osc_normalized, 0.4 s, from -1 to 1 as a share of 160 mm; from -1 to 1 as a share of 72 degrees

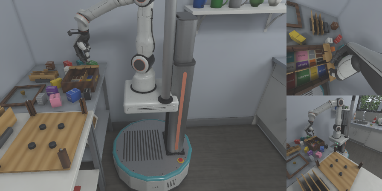R 448 -198 918, -25 11 -96, 68 -69 -26, 21, tips 22 45 176, 33 88 178, 9 86 178, -14 57 92, -30 56 83. Base. Camera 106 1062 1441, -3 -83 -55, -100 5 -1

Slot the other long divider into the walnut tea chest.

[0.080, 0.064, -0.001, 0.074, 0.117, 0.398, 0.68, 0.000, 0.012, -0.001, 0.005, -0.001, 0.000, 0.000, 0.005, -0.003, 0.000, -0.002, -0.004, -0.007, 0.004, -0.001, 0.000, 0.000, 0.000]
